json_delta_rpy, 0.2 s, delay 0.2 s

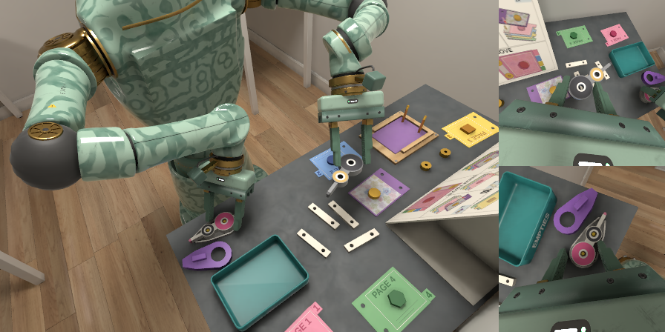R 475 -182 28, 24 -46 -86, -88 -48 1, 58. L 607 59 138, 53 -44 -73, -63 -78 2, 44. Camera 806 -282 596, -55 32 -77, 63 77 -13

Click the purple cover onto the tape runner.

{"right": {"position": {"x": 6.9, "y": -4.8, "z": 15.3}, "rotation": {"roll": -0.6, "pitch": -0.4, "yaw": 5.3}}, "left": {"grip": 0.31}}
